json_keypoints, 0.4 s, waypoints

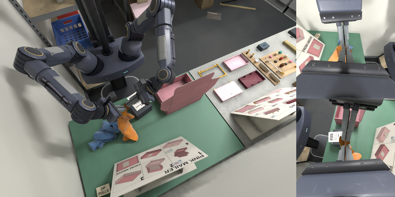R 538 -53 1080, -17 57 -81, 96 28 0, 3. L 534 -16 1095, -2 -85 -53, -100 2 0, 2. Base. Camera 859 -40 1754, -42 16 -89, 41 91 -3
{"right": {"points": [558.4, -121.4, 1177.0, 527.4, -56.4, 1080.4, 549.6, -50.0, 1080.3]}, "left": {"points": [536.2, 85.5, 1159.0, 522.7, -15.7, 1095.0, 545.2, -16.2, 1095.0]}, "base": [0.0, 0.0, 0.000]}

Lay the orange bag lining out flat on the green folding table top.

{"right": {"points": [557.6, -120.9, 1176.4, 514.7, -59.4, 1079.7, 560.9, -46.0, 1079.7]}, "left": {"points": [536.8, 85.5, 1159.0, 521.7, -15.7, 1095.1, 546.2, -16.4, 1095.1]}}
